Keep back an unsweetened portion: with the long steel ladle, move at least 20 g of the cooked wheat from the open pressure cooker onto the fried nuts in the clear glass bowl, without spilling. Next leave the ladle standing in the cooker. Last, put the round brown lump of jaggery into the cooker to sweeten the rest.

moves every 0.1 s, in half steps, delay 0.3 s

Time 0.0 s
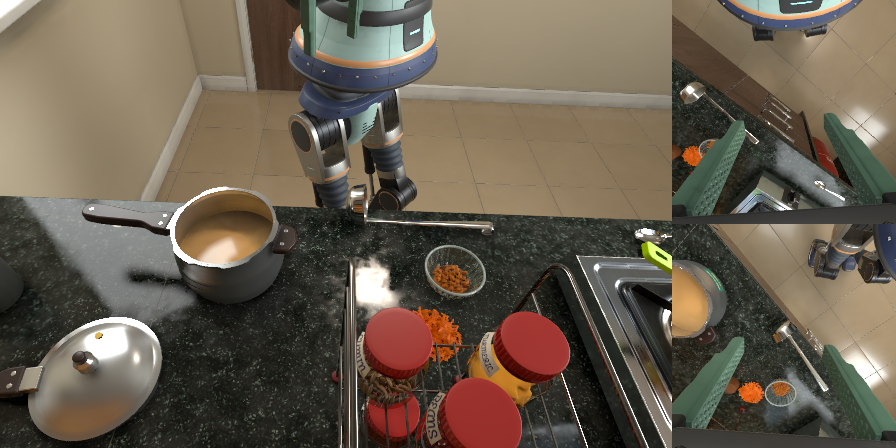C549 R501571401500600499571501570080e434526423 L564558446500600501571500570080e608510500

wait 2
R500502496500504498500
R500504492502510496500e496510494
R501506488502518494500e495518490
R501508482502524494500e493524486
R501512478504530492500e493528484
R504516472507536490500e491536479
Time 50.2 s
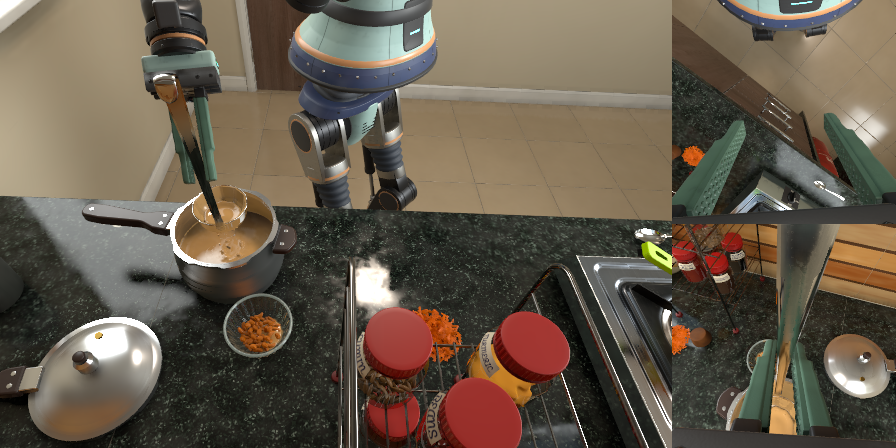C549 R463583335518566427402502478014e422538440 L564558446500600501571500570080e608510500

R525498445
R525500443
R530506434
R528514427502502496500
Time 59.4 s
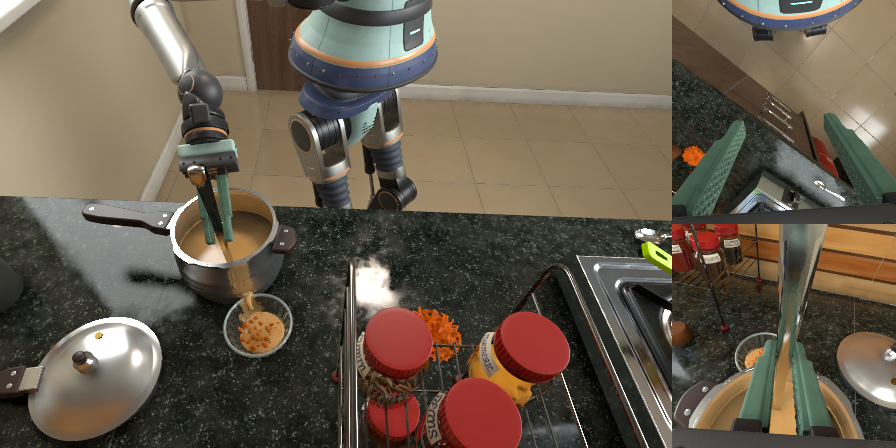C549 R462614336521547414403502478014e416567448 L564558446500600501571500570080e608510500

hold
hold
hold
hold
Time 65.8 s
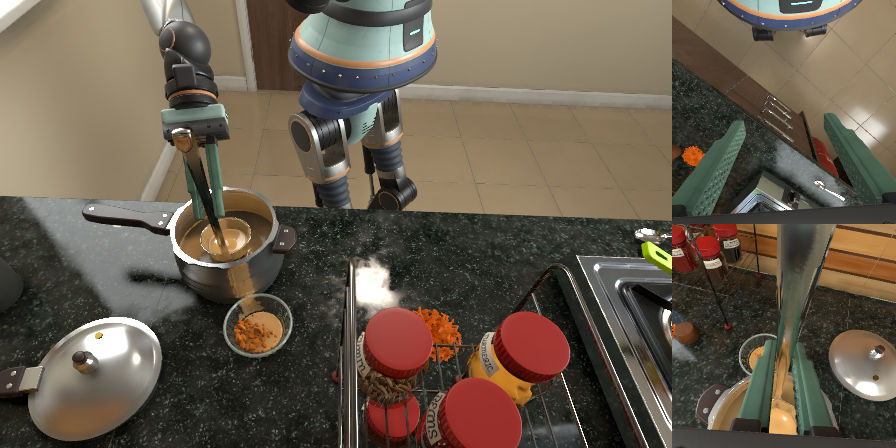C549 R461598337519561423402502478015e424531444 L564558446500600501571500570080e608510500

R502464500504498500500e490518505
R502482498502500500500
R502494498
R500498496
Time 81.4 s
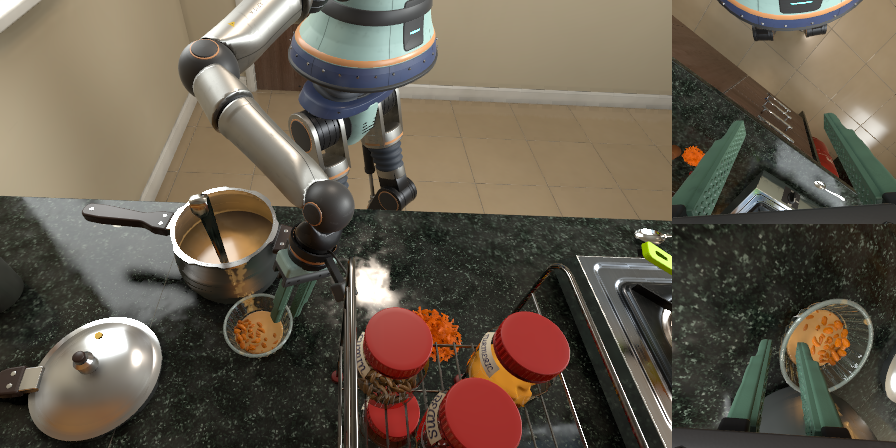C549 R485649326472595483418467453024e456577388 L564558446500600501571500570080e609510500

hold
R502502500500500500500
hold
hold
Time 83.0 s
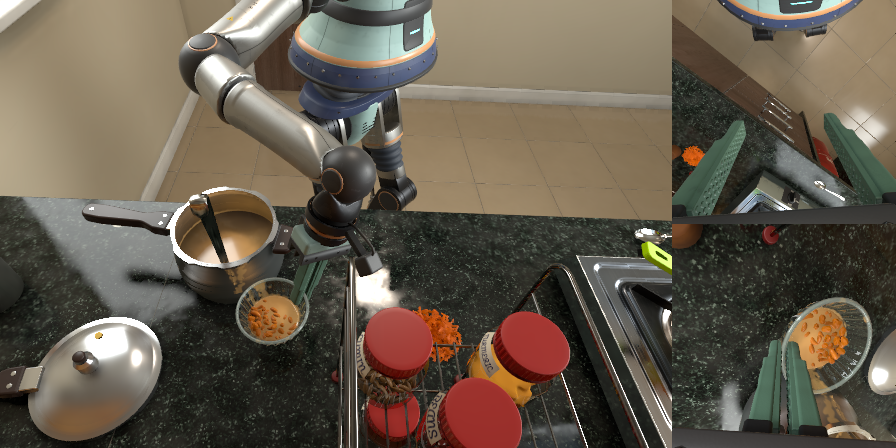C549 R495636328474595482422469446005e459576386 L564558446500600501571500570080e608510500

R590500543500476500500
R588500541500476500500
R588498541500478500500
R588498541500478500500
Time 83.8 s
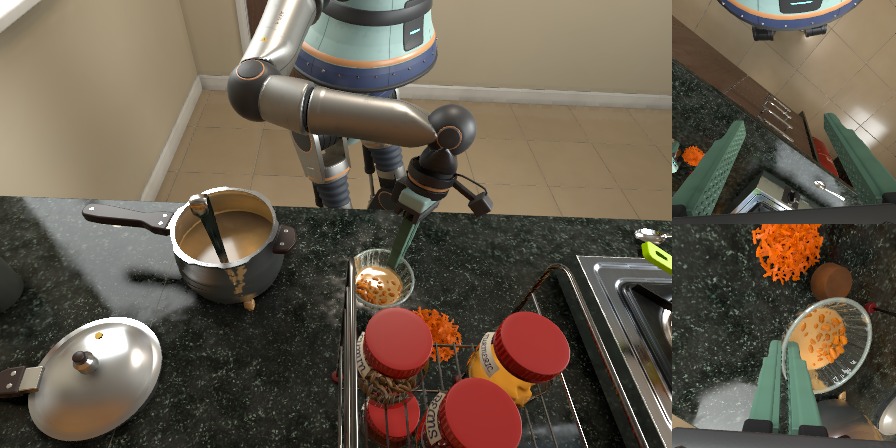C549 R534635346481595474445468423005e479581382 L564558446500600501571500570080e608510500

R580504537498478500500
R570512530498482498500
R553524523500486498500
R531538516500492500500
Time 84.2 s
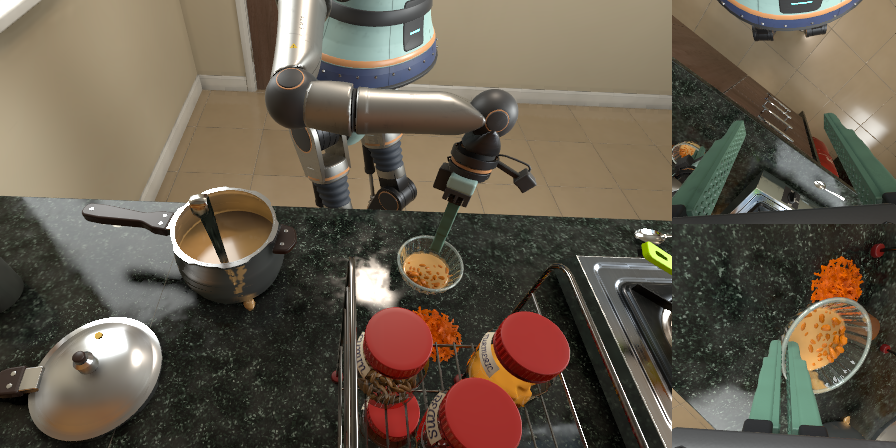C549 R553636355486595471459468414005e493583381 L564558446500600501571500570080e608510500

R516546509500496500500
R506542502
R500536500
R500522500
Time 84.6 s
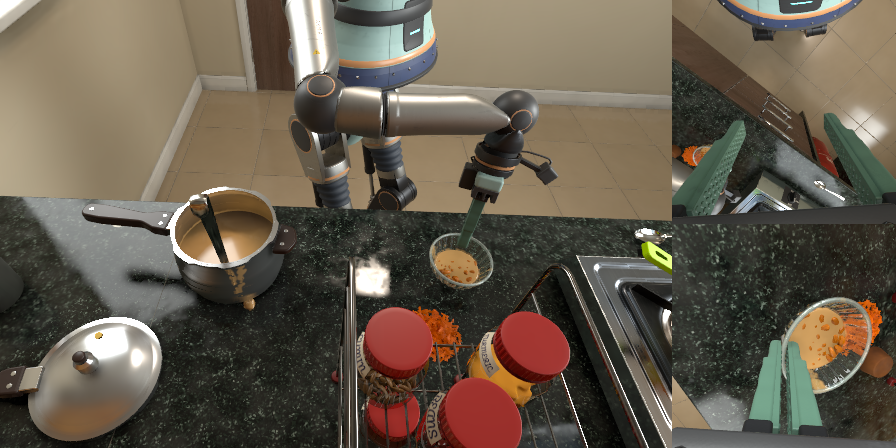C549 R564643359489595470467468411005e499587383 L564558446500600501571500570080e608510500

R500510500
R500502500
hold
hold
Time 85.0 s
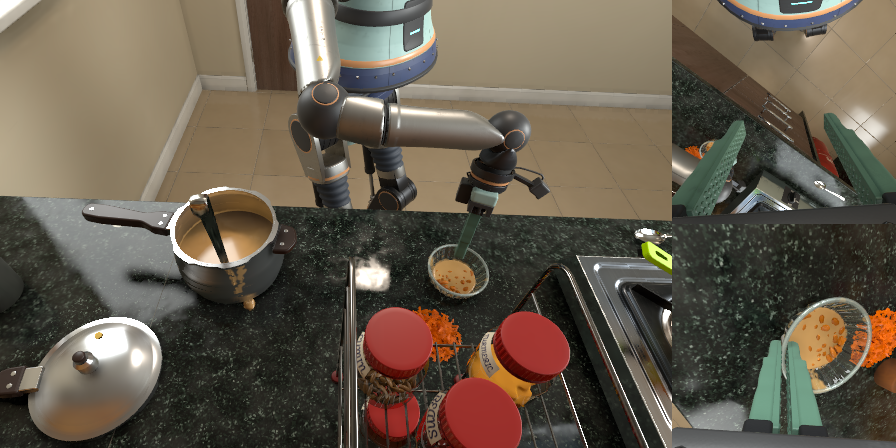C549 R564649359489595470467468411005e499589384 L564558446500600501571500570080e608510500

hold
hold
hold
R500502500500500500518
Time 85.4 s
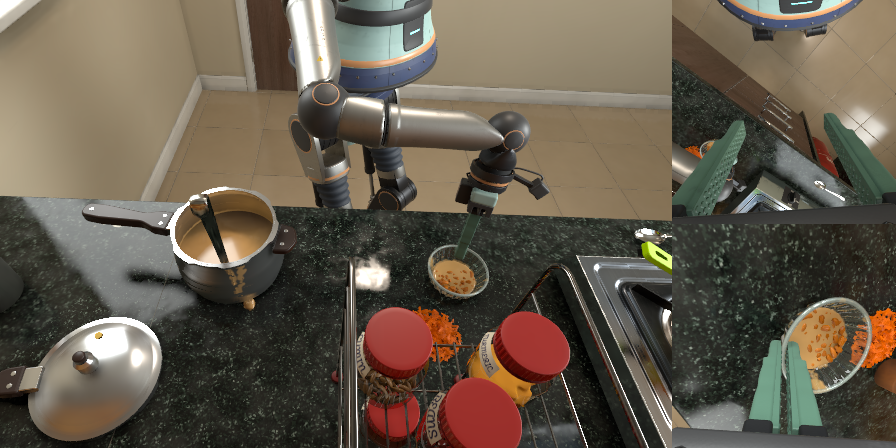C549 R564649359489595470467468411005e499589384 L564558446500600501571500570080e608510500

hold
R500502500
hold
hold
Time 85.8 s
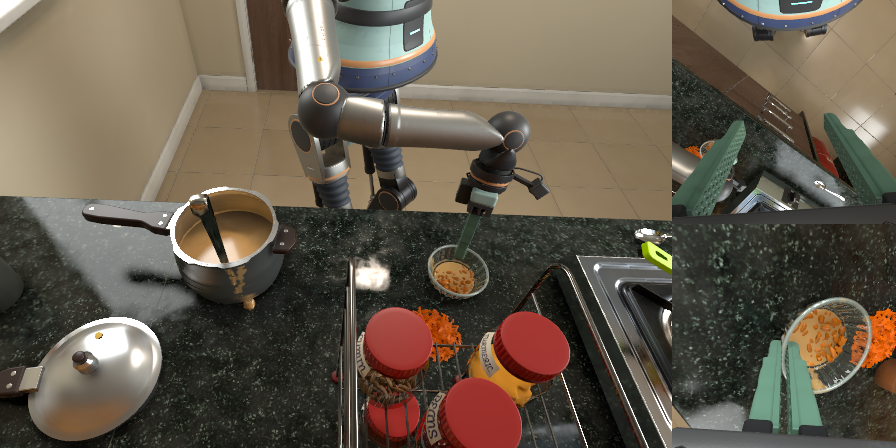C549 R564649359489595470467468411012e499589384 L564558446500600501571500570080e608510500

hold
R502488502500500500540
R502474508500500500540
R505454514500500500540
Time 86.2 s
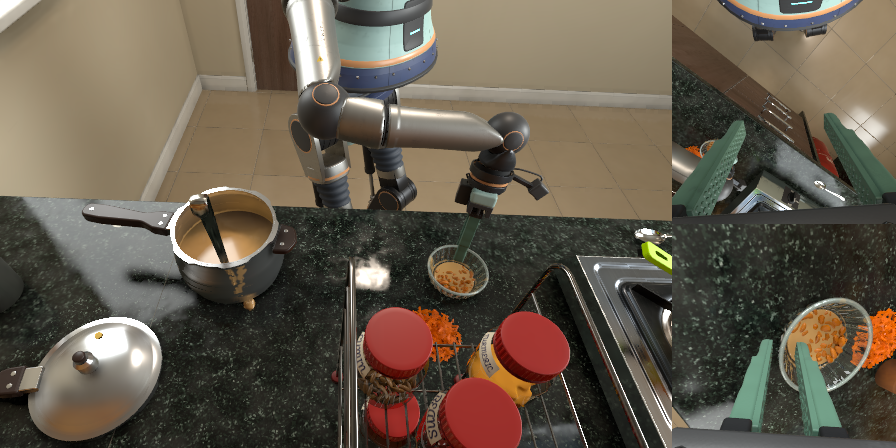C549 R564649359489595470467468411023e499589384 L564558446500600501571500570080e608510500

R505440518500500500538
R501430516498506498500
R492432508496516496500
R477446489495528490500
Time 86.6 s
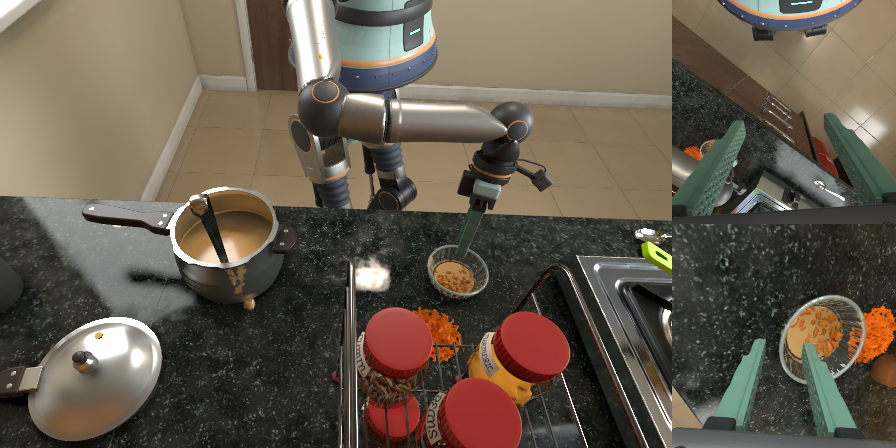C549 R565642362489595470467468411046e500586383 L564558446500600501571500570080e608510500

R464464470493540484500
R451482453489550479500
R443494443487556479500
R441500439487560477500
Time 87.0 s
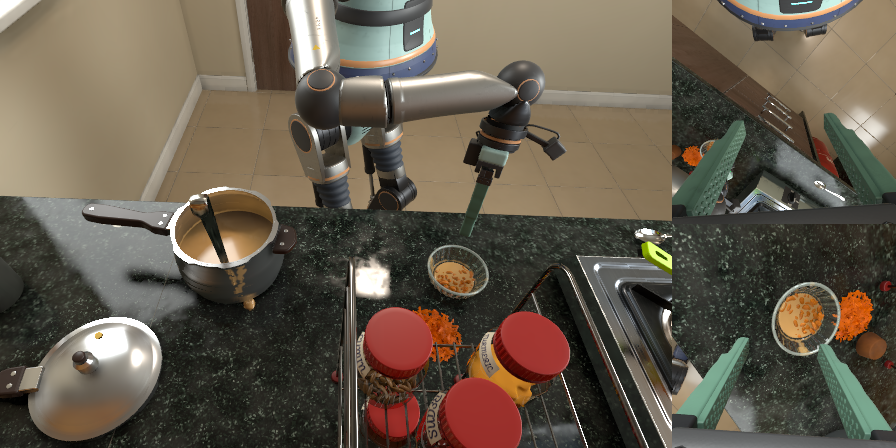C549 R561629361490594468452467419070e495582381 L564558446500600501571500570080e608510500

R443504439487560475500
R447510439487560475500
R451514439487560477500
R455518437487560477500
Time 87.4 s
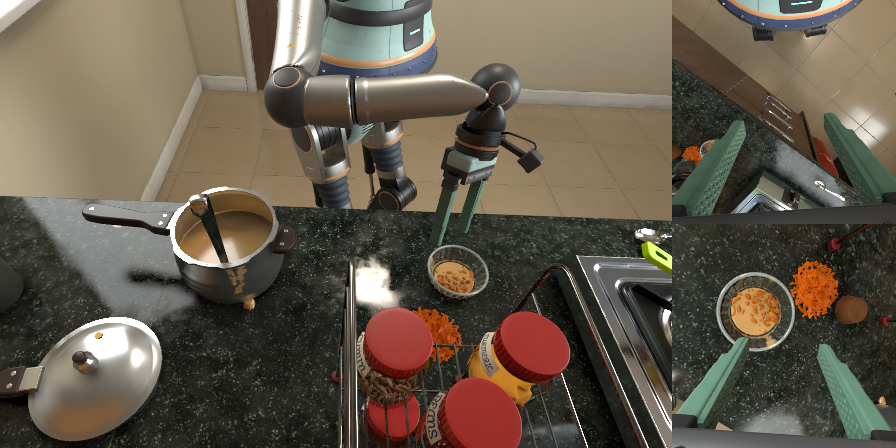C549 R549627349492593463418473450070e483583381 L564558446500600501571500570080e608510500

R459520440485558477500
R465520446487552479500
R472516456491544481500
R480512469493532488500
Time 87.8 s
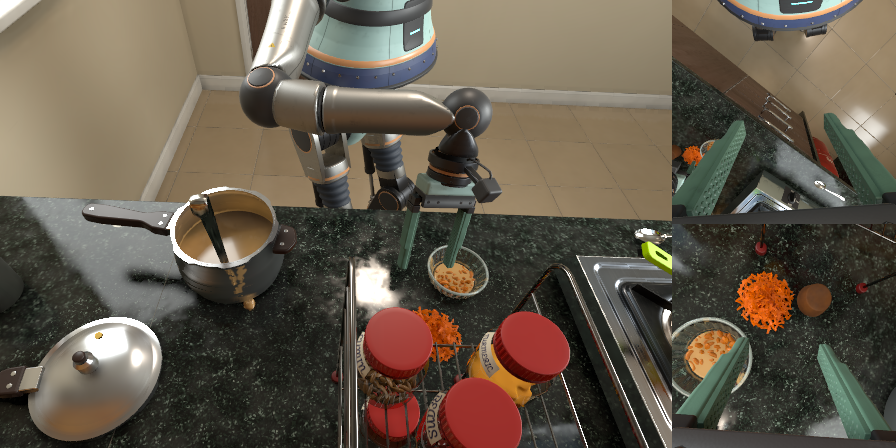C549 R537631334490590457401489500070e476584383 L564558446500600501571500570080e608510500

R487506479494518492500
R495502490496508496500
hold
hold
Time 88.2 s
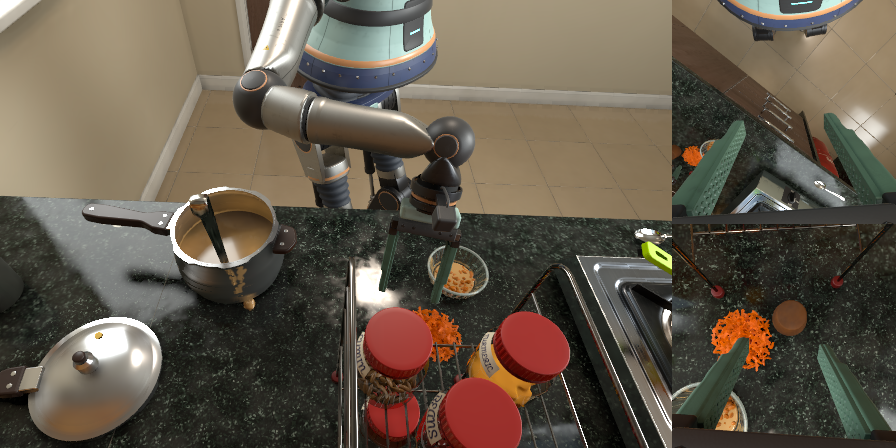C549 R533634327488589455403499524070e475585383 L564558446500600501571500570080e608510500

hold
hold
R498510496
R495522490
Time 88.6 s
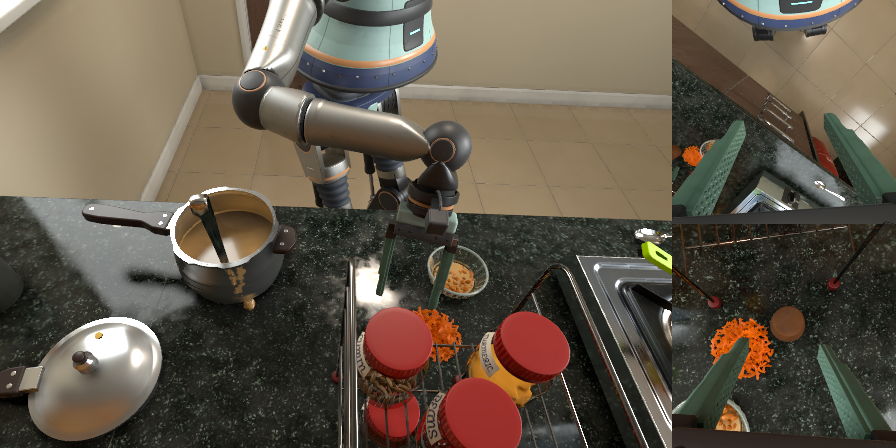C549 R532634326488588454403501526070e475585383 L564558446500600501571500570080e608510500

R491538481
R489548475
R490556471500502502500
R490556471
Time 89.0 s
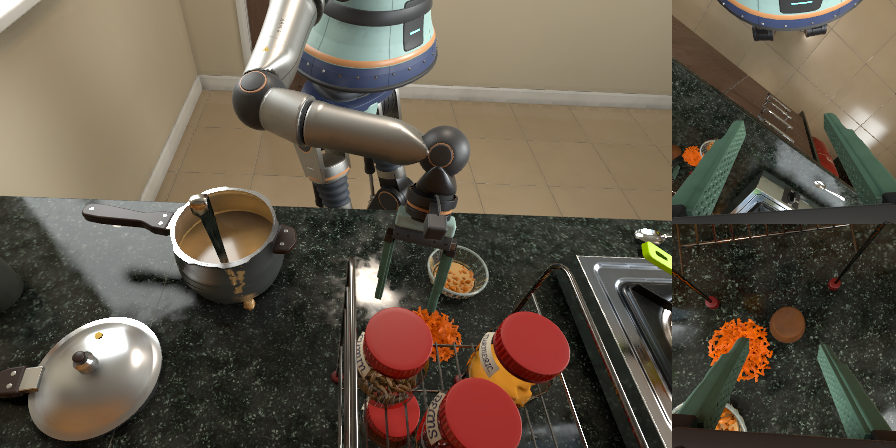C549 R531637325488588455403500526070e475587384 L564558446500600501571500570080e608510500

R491548475500500500500
R493536482
R497524488
R498514492
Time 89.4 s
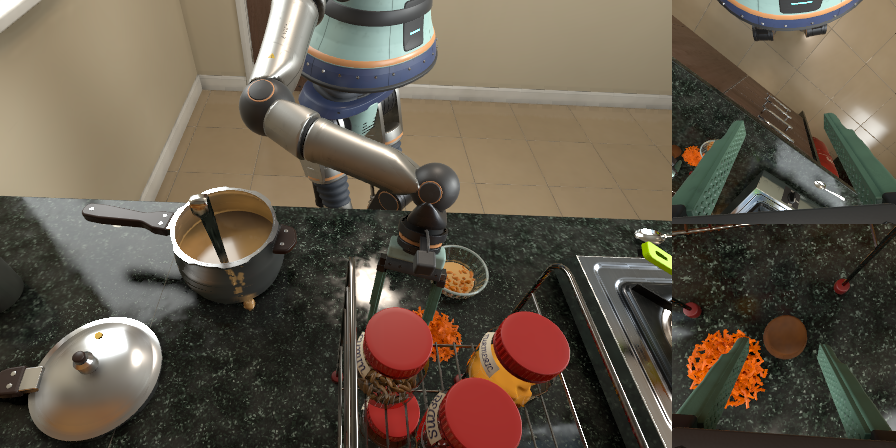C549 R529649319487588455404499527070e478590384 L564558446500600501571500570080e608510500

hold
hold
hold
R500500500500500500496
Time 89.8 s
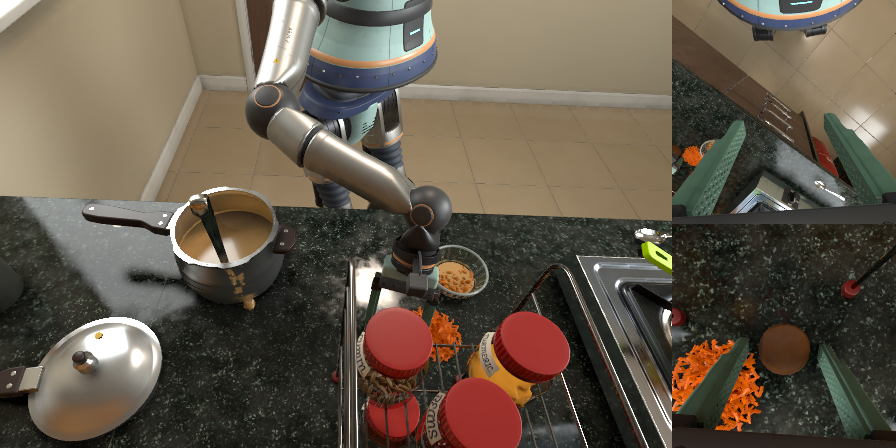C549 R528654316487588455404499526070e479591385 L564558446500600501571500570080e608510500

hold
R500500500500500500496
R500500500500500500496
R500500500500500500496
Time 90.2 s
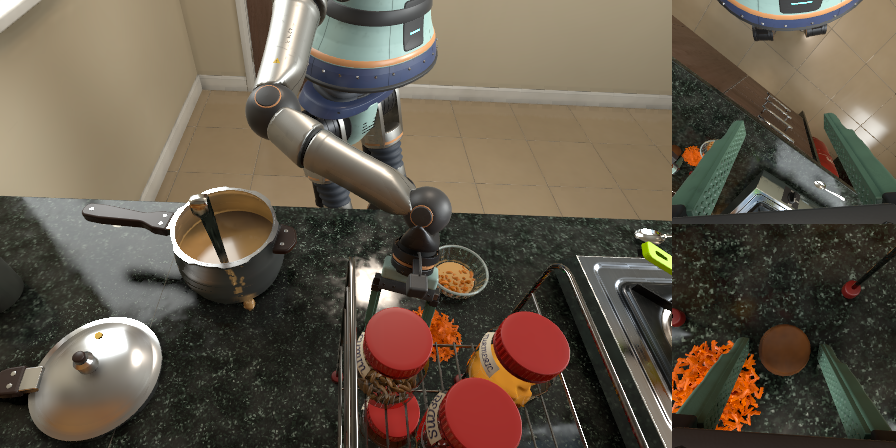C549 R528654316487588455404499526066e479591385 L564558446500600501571500570080e608510500

R500500500500500500496
R500500500500500500496
R500500500500500500496
R500500500500500500496
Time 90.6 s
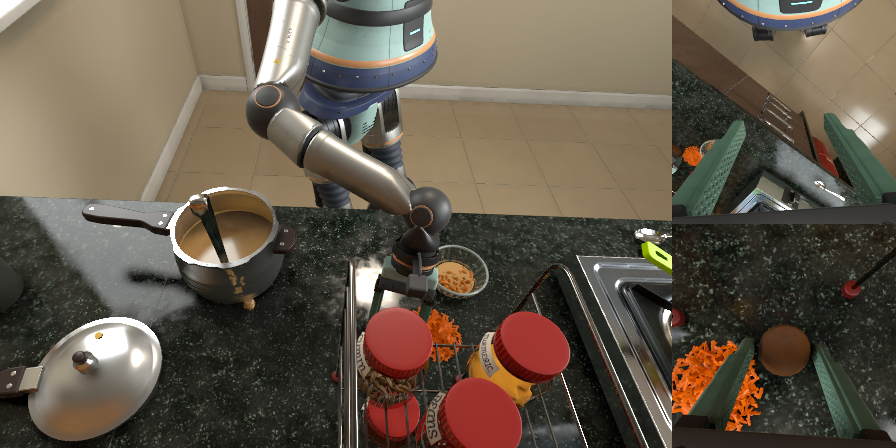C549 R528654316487588455404499526058e479591385 L564558446500600501571500570080e608510500

R500500500500500500496
hold
R500500500500500500496
hold
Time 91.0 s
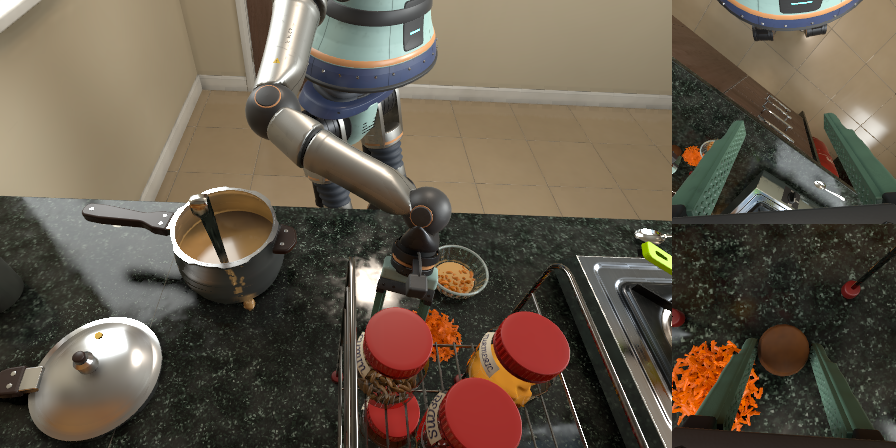C549 R528654316487588455404499526053e479591385 L564558446500600501571500570080e608510500

R502500500500500500506
hold
R500500500500500500506
hold
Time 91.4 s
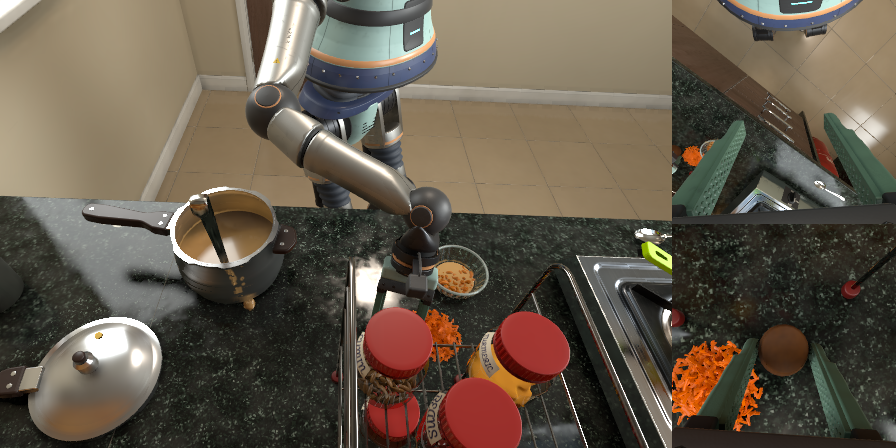C549 R528654316487588455404499526052e479591385 L564558446500600501571500570080e608510500

hold
R500492506
R499482512
R499466520500500498500
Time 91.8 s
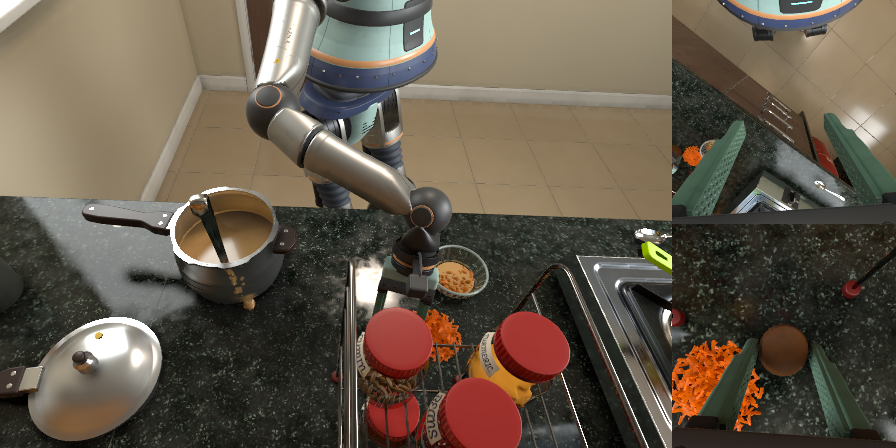C549 R528654316487588455404499526051e479591385 L564558446500600501571500570080e608510500

R496452528500500498506
R486442537504498498500
R474436541508498498500
R454434541512498497500
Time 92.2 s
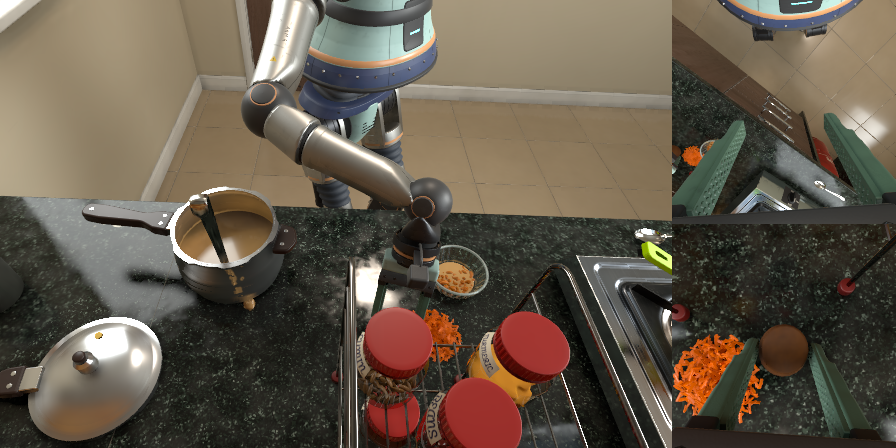C549 R528649319488588455404500526051e474589385 L564558446500600501571500570080e608510500

R440436541514496497500
R426438540518496497500
R420440542520496497500
R420444542520496495500
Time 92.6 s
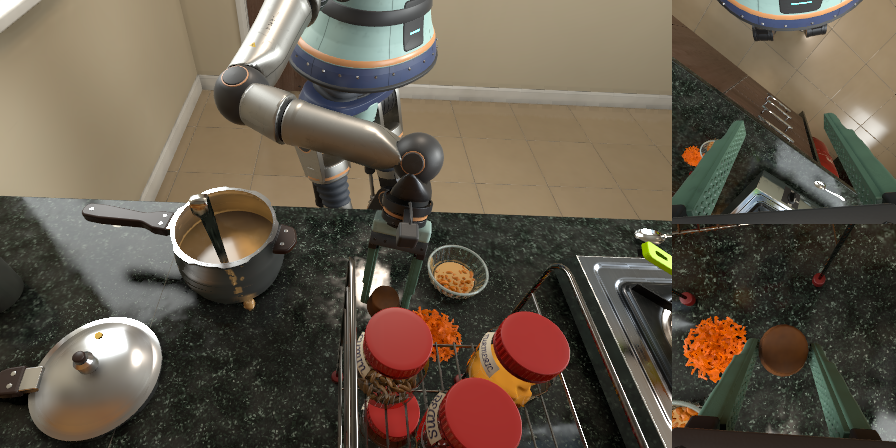C549 R521635328491591460403501524051e461581386 L564558446500600501571500570080e608510500

R418446541520496495500
R415456543518496497500
R415468547516496497500
R411480551514498497500
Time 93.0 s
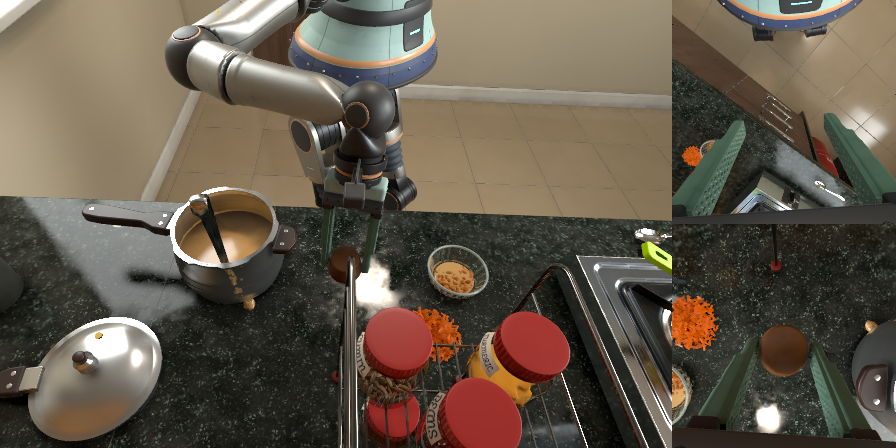C549 R504622337495596472402501521051e445568394 L564558446500600501571500570080e608510500

R409490553514500497500e446436571
R411496555512500497500
R411500553510500499500
R419500550510500499500
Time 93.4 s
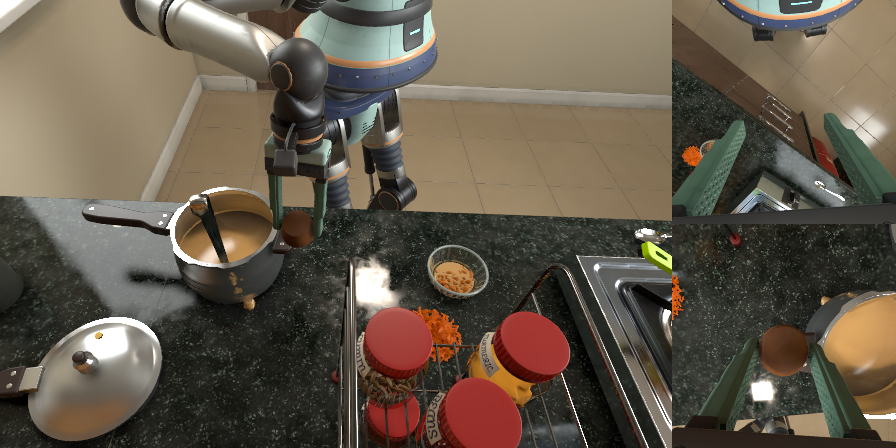C549 R482616350497599485402500519051e432553408 L564558446500600501571500570080e608510500

R432498540508500498500
R452500527506500498500
R471500518
R486500507
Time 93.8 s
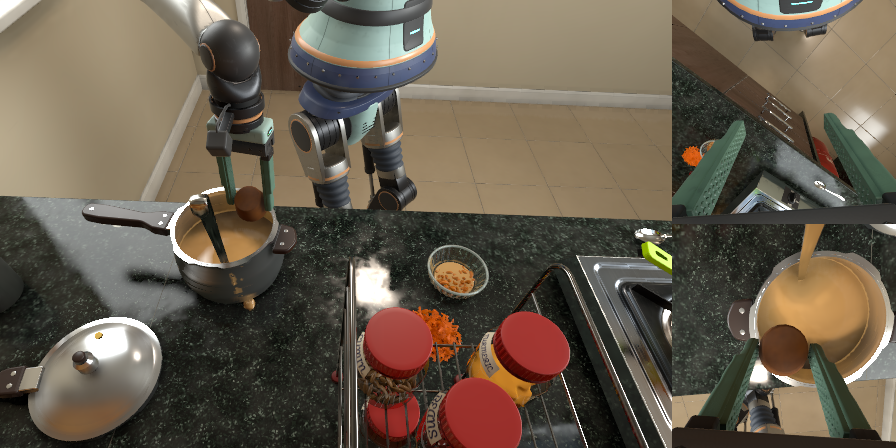C549 R466616359499600491402501519051e425543423 L564558446500600501571500570080e609510500

hold
hold
hold
hold
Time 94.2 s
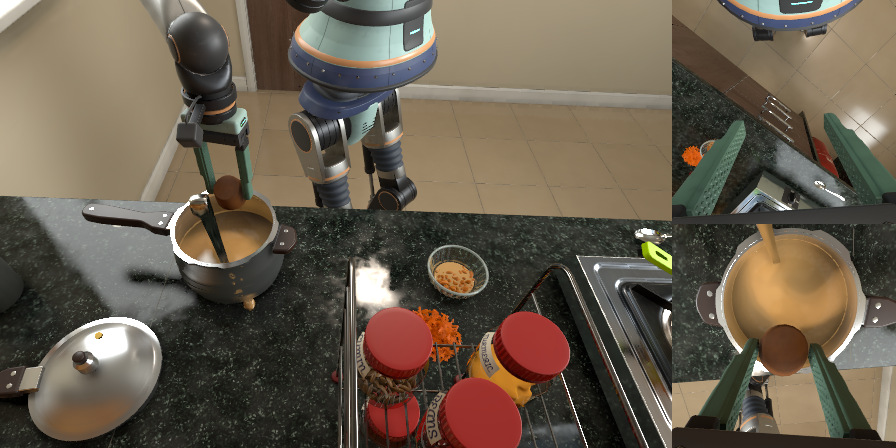C549 R461616363500600493402501519051e424542427 L564558446500600501571500570080e608510500

R500506500
R500516500
R500532500502500502500
R500544502
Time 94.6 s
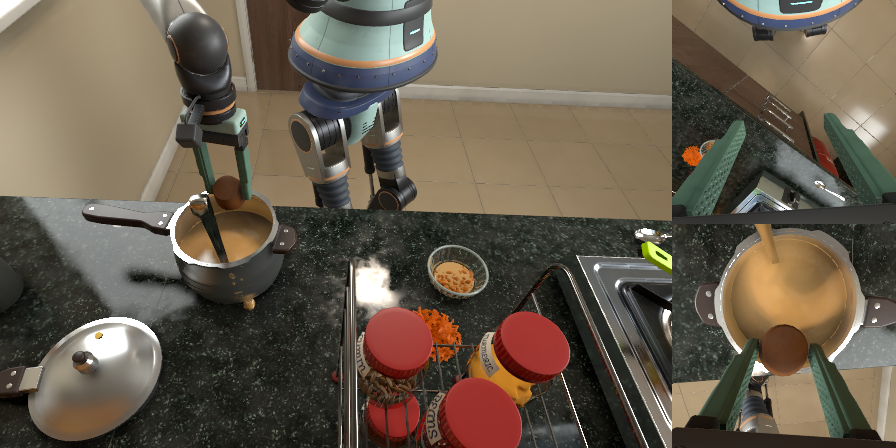C549 R461616363500600493402501519051e424542426 L564558446500600501571500570080e608510500

R500554502
R502558502
R502552504e503514486
R502546506e501514490
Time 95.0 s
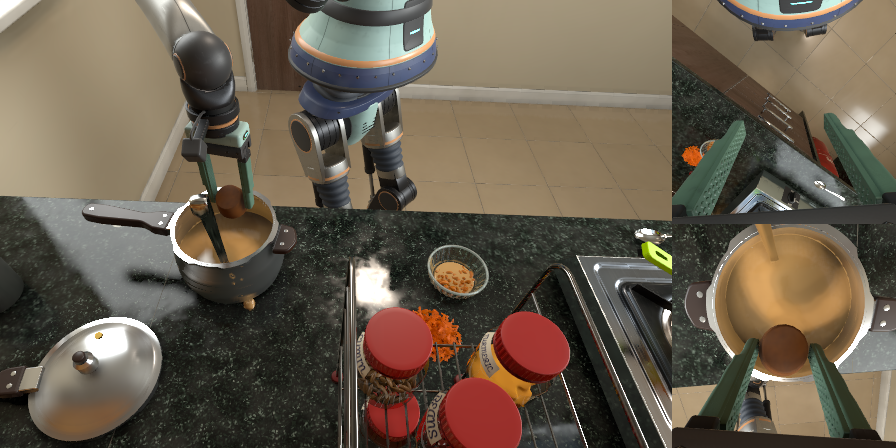C549 R461626363499600494402500519051e425543424 L564558446500600501571500570080e608510500

R502534508
R500524506
R502516504
R502510504
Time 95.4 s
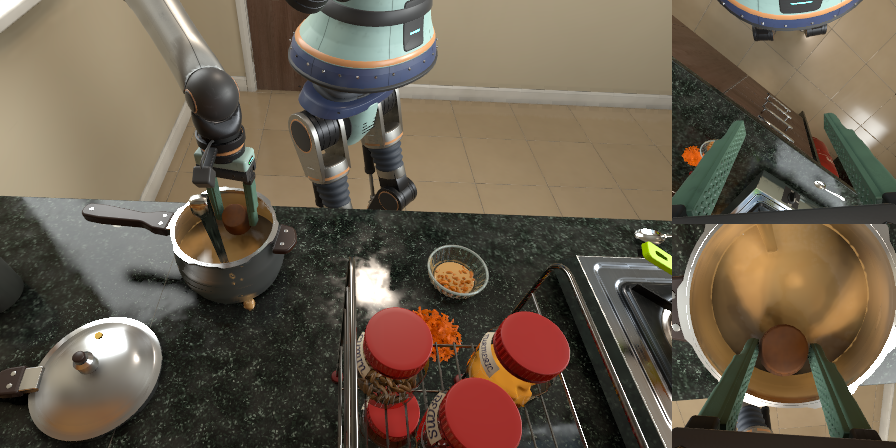C549 R461636364499600494402500519051e426546421 L564558446500600501571500570080e608510500

R500504502
hold
hold
hold
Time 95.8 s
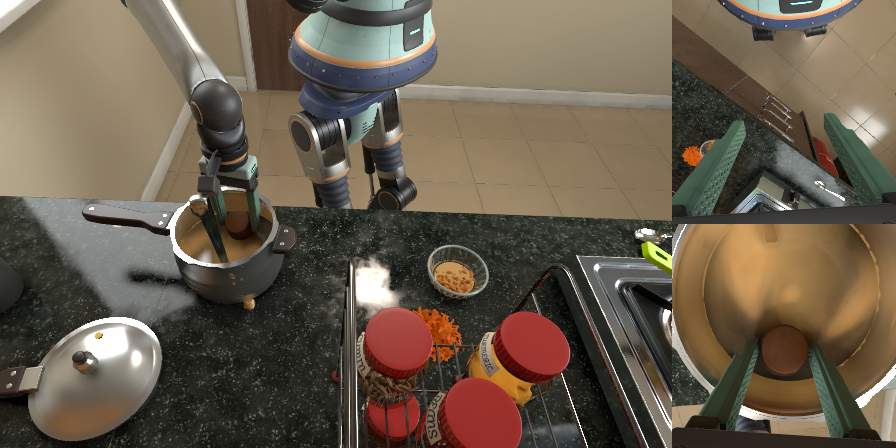C549 R461639365499600494402500519051e426546420 L564558446500600501571500570080e608510500

R500500500500500500513
hold
hold
hold
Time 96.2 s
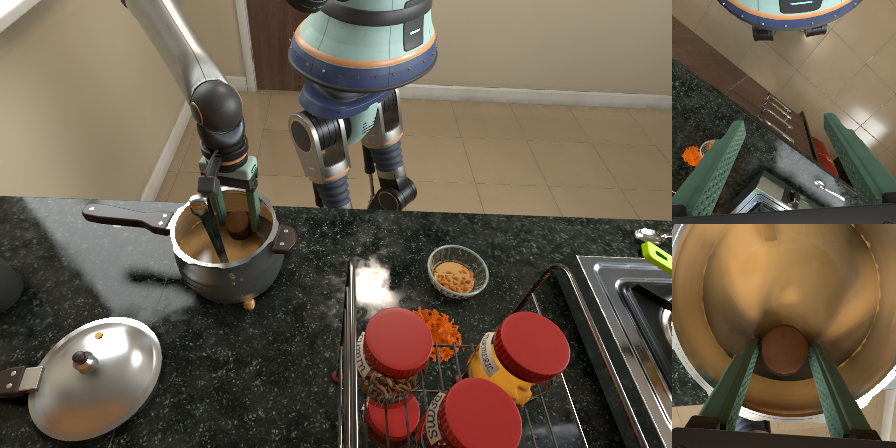C549 R461639365499600494402500519051e426546420 L564558446500600501571500570080e608510500

hold
hold
R500488502
R500474502
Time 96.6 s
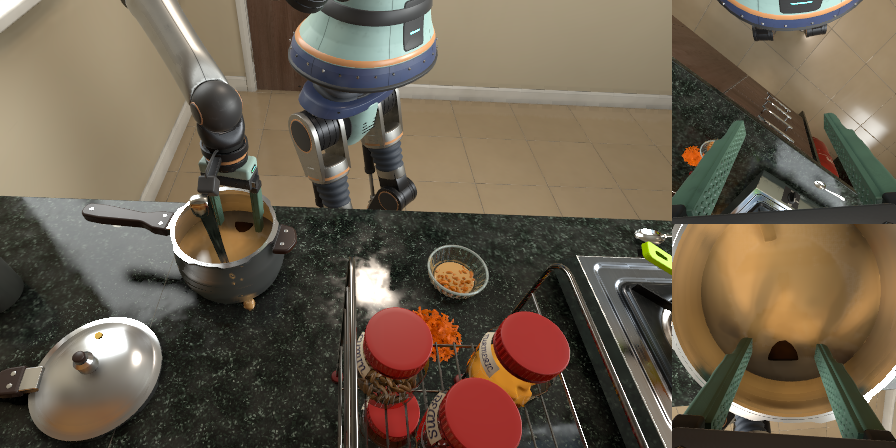C549 R461639365499600494402500519064e426546420 L564558446500600501571500570080e608510500

R500452504
R502434506
R510420509
R519414515
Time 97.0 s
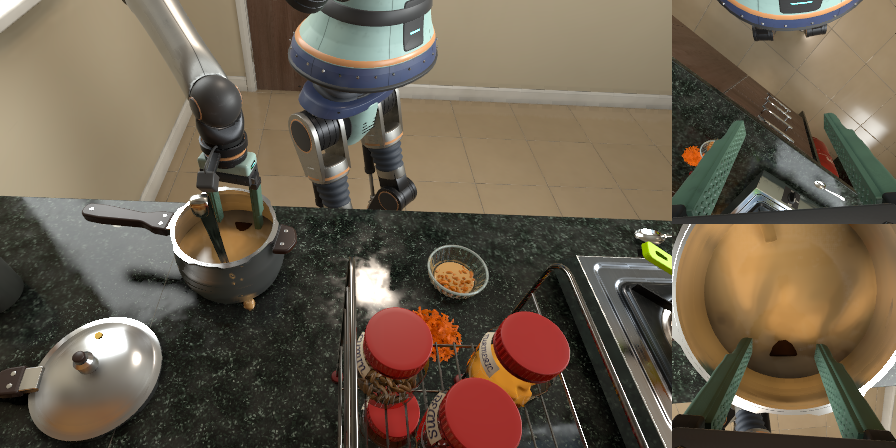C549 R461635365499600494402500519064e425544423 L564558446500600501571500570080e608510500

R533420524e495492520
R548432533500500502500e497496510
R554448535e502498498
R552464535
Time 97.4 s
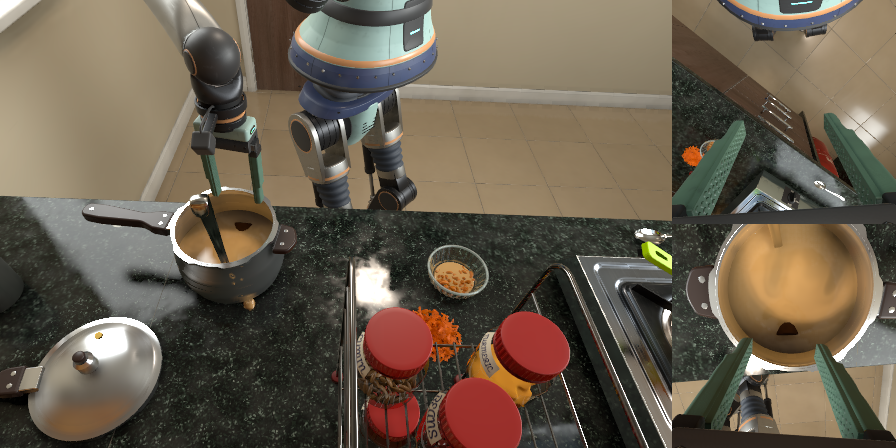C549 R464617368499600493402500519064e424541428 L564558446500600501571500570080e608510500

R541476526
R525486515
R512494507
hold
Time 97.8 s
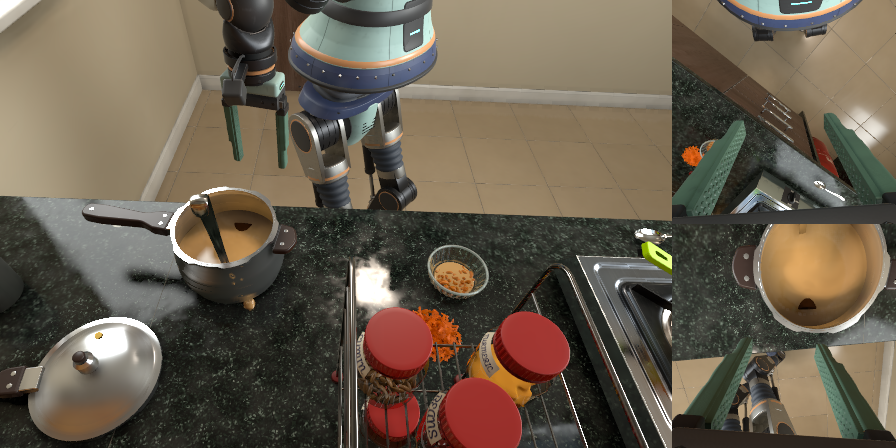C549 R475606375498600493402499519064e425540427 L564558446500600501571500570080e608510500

hold
hold
hold
hold
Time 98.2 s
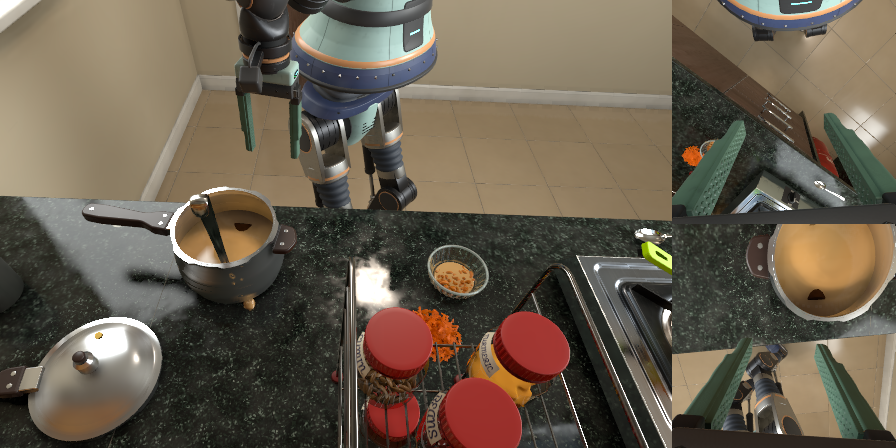C549 R478605376498600493402499519064e425540427 L564558446500600501571500570080e608510500

hold
hold
hold
hold
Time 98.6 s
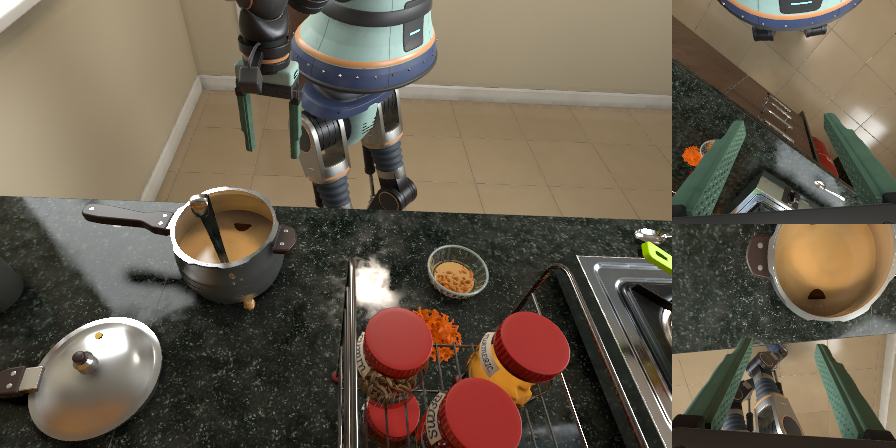C549 R478605376498600493402499519064e425540427 L564558446500600501571500570080e608510500

hold
hold
hold
hold
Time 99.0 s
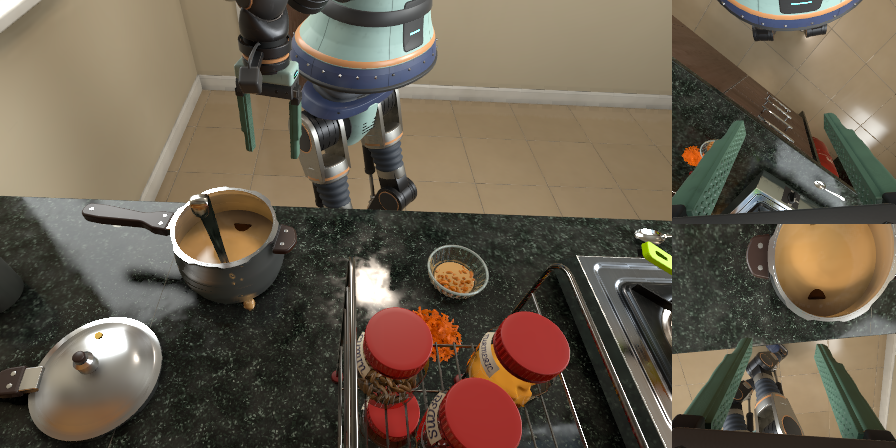C549 R478605376498600493402499519064e425540427 L564558446500600501571500570080e608510500

hold
hold
hold
hold
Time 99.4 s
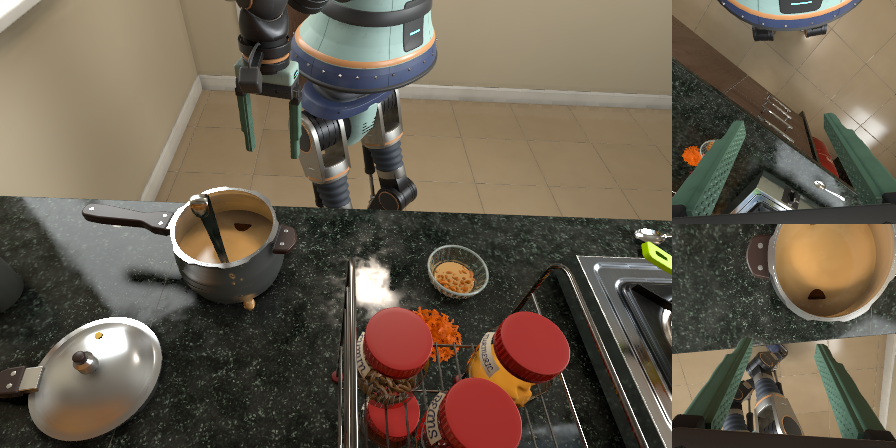C549 R478605376498600493402499519064e425540427 L564558446500600501571500570080e608510500

done
